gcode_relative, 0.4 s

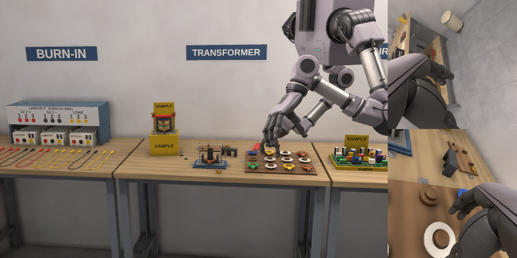R 95 -333 42, 0 0 -100, 50 -86 0, 76, tips 15 1 125, 25 92 125, 5 92 125, -11 40 66, -27 38 59. L 361 395 352, -16 28 -95, -99 -2 16, 96, tips 15 12 123, 26 -105 124, 5 -106 125, -16 -106 122, -40 -102 103. Base. Camera 866 1434 686, -20 -95 -26, -98 21 -2

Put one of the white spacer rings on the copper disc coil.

T1 G91 G1 X0.6 Y-0.3 Z-13.5 A0.0 B0.0 C-0.2 S71.6
T1 M100 (thumb) 0.0 2.4 0.0
T1 M100 (index) -0.6 -2.9 0.0
T1 M100 (middle) 0.0 -3.7 0.0
